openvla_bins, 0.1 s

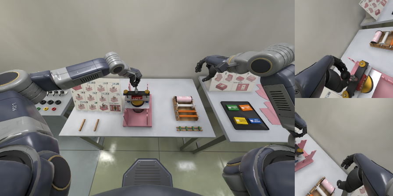R 270 -117 490, -7 40 92, -25 -90 37, 43, tips 14 18 125, 24 75 125, 6 76 125, -10 40 66, -21 39 60. L -77 -93 630, -3 60 80, -47 70 -54, 23, tips 16 -28 124, 23 -66 125, 6 -66 125, -10 -42 56, -22 -42 51. Base. Head 0 52. Camera 1508, 0 -61 -79

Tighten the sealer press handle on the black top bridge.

128 128 128 128 128 128 114 128 128 128 128 128 128 128 128 128 128 128 128 128 128 128 128 128 128 128 137 140 21 128 128 128 128 128 128 128 128 128 128 128 128 128 128 128 128 128 128 128 128
